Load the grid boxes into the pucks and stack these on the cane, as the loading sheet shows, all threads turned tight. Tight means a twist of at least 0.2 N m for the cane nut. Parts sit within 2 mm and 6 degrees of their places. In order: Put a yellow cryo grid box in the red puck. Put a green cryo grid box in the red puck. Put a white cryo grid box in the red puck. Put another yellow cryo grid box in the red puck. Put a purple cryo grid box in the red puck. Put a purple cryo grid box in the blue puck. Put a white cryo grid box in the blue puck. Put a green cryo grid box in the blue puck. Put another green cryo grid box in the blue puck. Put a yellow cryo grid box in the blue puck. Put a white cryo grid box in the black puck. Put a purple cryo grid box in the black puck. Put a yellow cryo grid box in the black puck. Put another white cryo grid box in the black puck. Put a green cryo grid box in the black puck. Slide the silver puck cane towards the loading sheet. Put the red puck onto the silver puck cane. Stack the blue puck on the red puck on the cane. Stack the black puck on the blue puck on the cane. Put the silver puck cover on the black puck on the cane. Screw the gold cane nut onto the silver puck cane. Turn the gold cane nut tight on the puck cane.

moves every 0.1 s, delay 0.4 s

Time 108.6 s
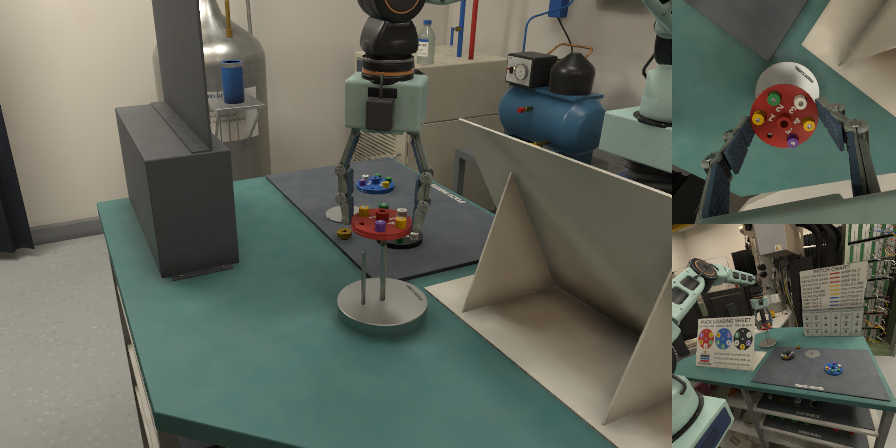C525 R516581434500600500597500475083e596498467

hold
hold
R500504501
R501509501
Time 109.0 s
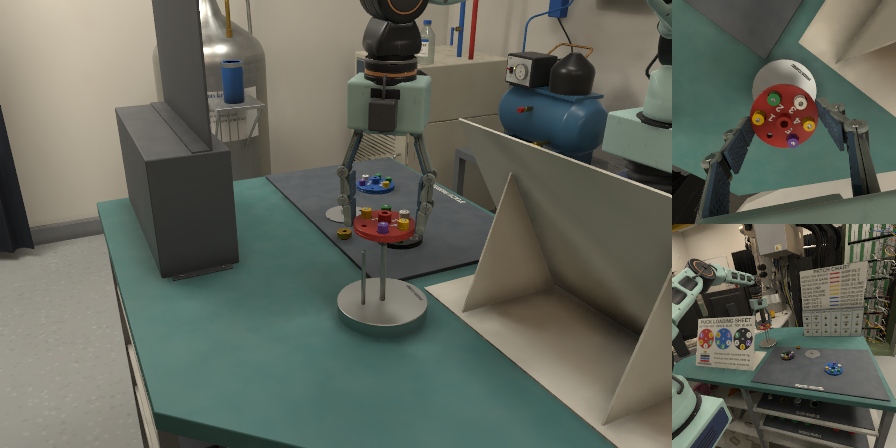C525 R516581433500600500597500475083e597498465

R501510501
R501509500
R500508500
R500509500
R500509500
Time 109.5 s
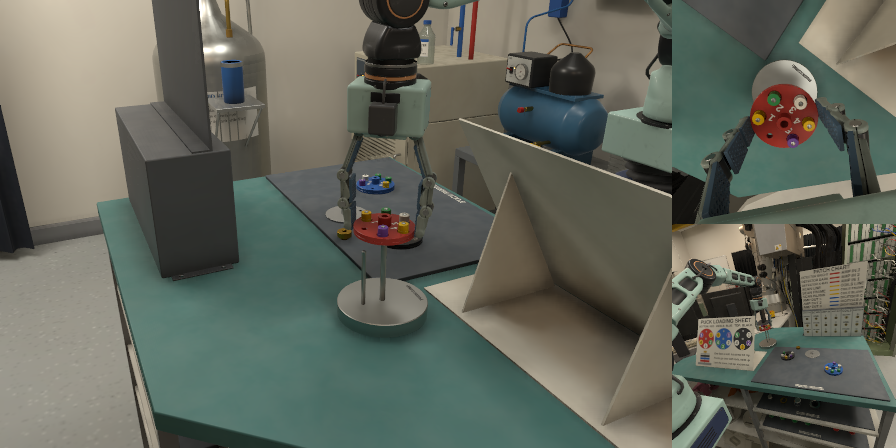C525 R516584433500600500597500475083e597499465

R500510500
R500517500
R500524500
R500528500
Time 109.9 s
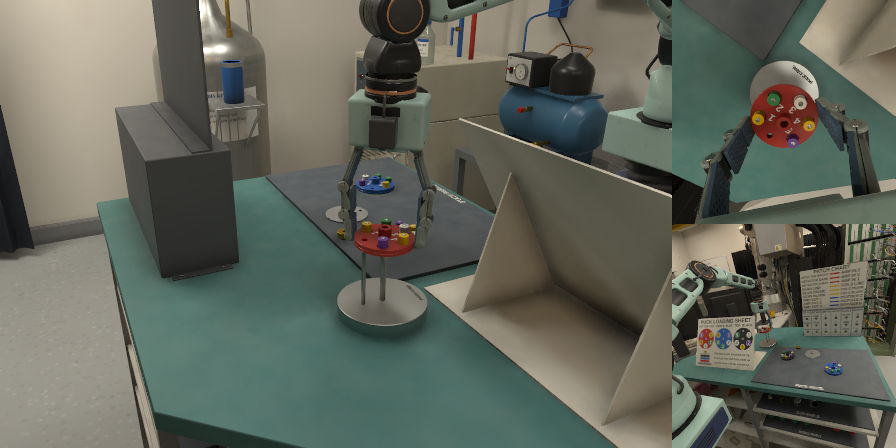C525 R516587433500600500597500475083e597500464

R500528500
R500528499
R500526500
R500519500
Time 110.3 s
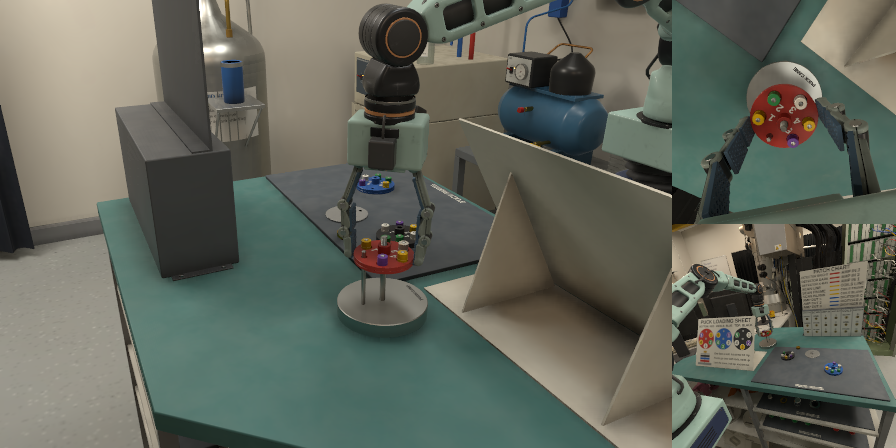C525 R516594433500600500597500475083e596503464

R500510500500500500517
hold
hold
hold
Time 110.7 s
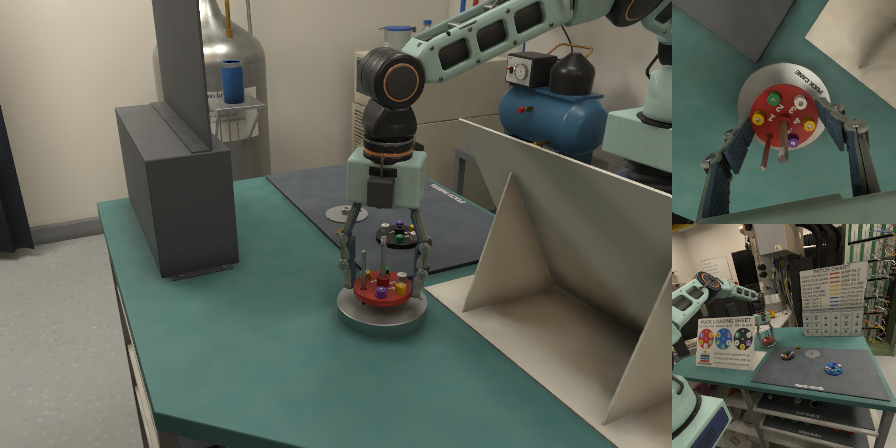C525 R516607433500600500597500475083e594509463

hold
hold
R500491500
R500479500
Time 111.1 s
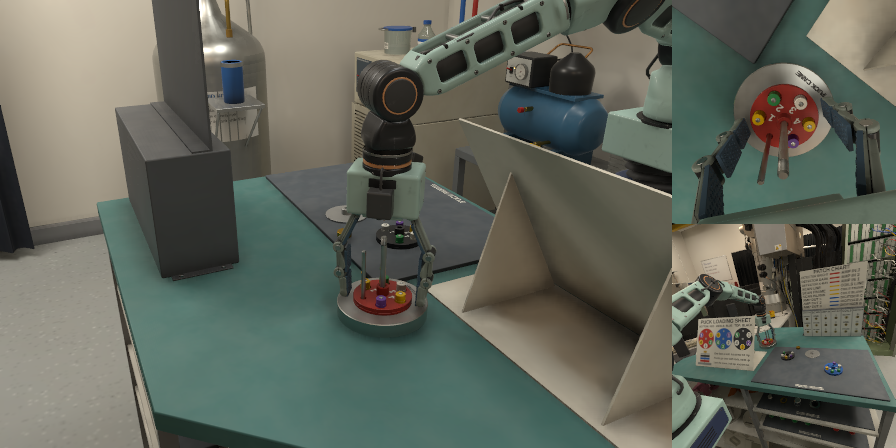C525 R516610433501600500597500475100e594511463

R501464500
R501454500500499500504
R500448500500496500500
R499450504500491500500
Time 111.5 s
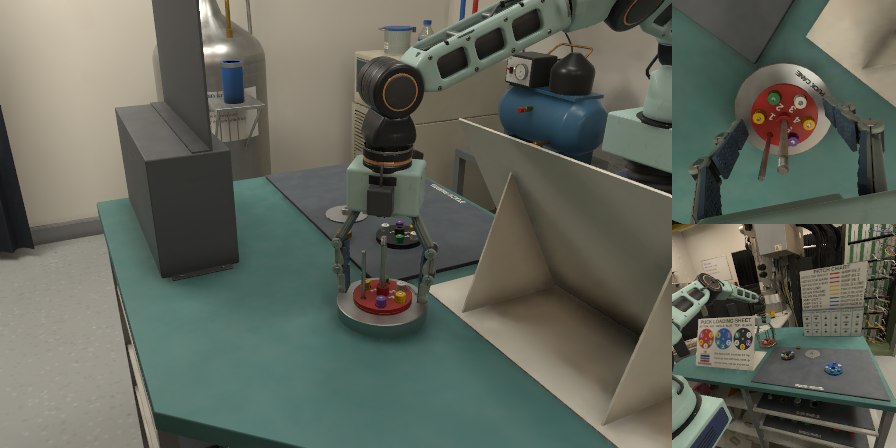C525 R516605433500600500597500475100e595508463

R494463520500486500500
R489477537500483499500
R487493549501481499500
R487501552501480499500e493489518
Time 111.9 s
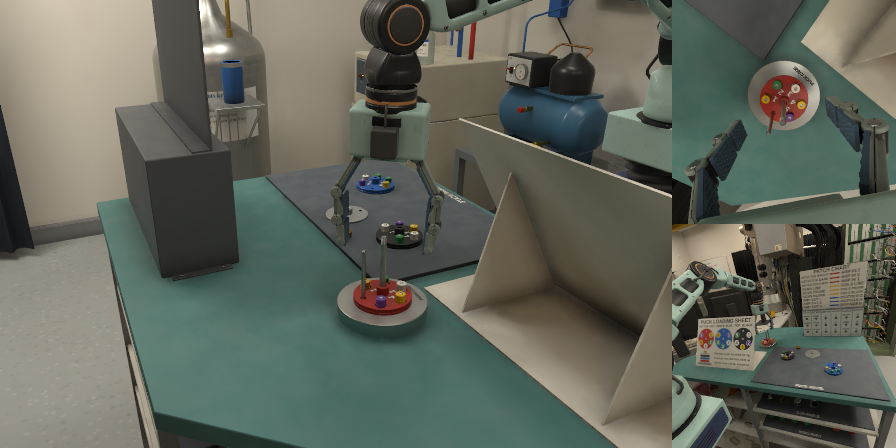C525 R516584434500600500598500481104e597498465

R492505552500481499500e495489517
R495506553500481500500e497485519
R500508554501481500500
R503508554501481500500
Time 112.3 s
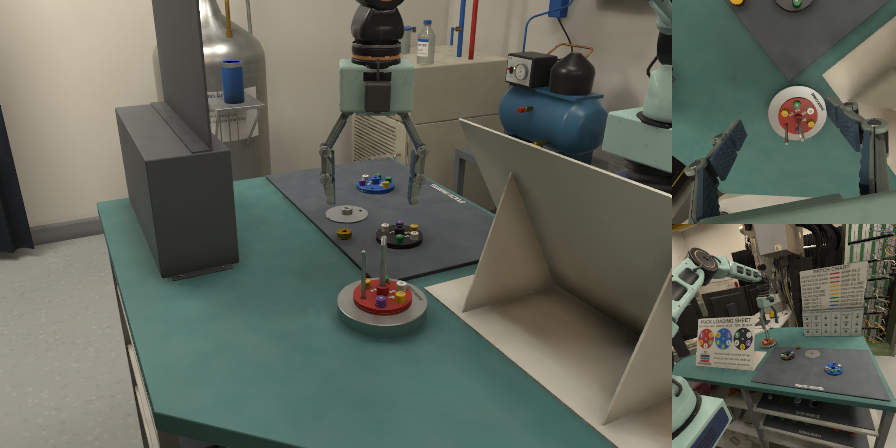C525 R512579450500600500600500505104e596492472

R505509552500481500500
R506510553500480500500
R507510553501480500500
R507510552501481499500
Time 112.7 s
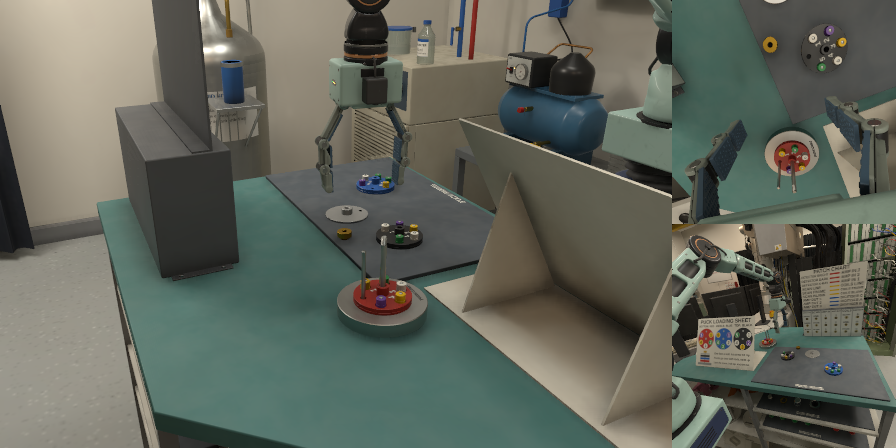C525 R510582475500600500593500537104e594484482

R507510552501481499500
R507510552500481500500
R507509552500481500500
R507509553501481500500
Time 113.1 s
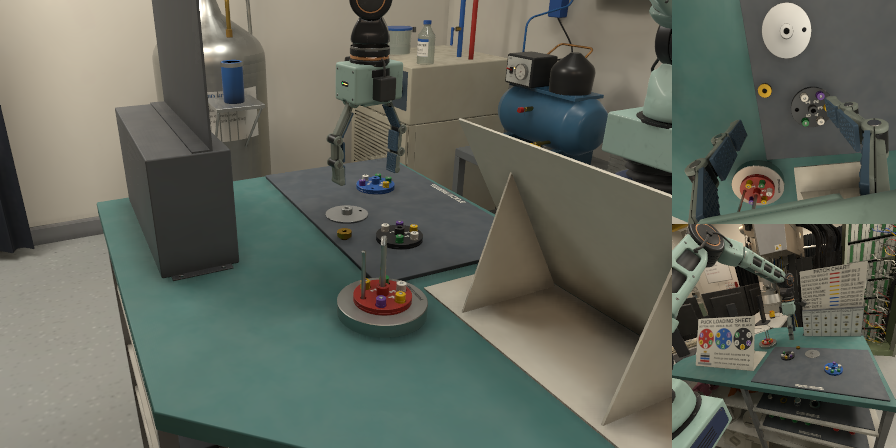C525 R513586498500600500578500563104e593479493

R507510553501481499500
R506510551500481500500
R507511552500481500500
R507511551500481500500
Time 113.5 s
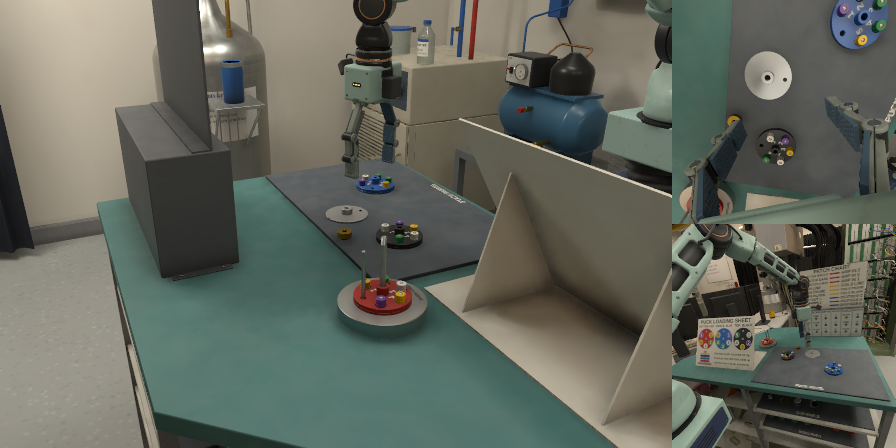C525 R516591521500600500557500582104e591476505

R507515549501481500500
R505520543501482500500
R504522528500487500500
R502520515500491500500
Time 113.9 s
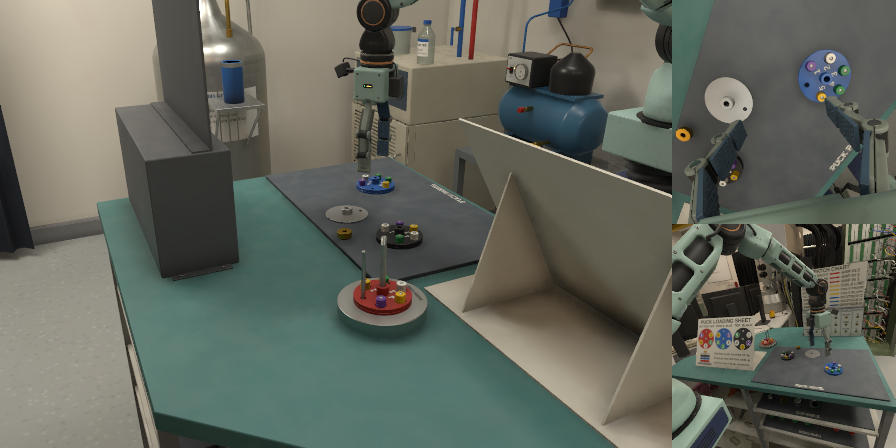C525 R519595544500600500531500595104e588477519

R500511504
R500503501
hold
hold
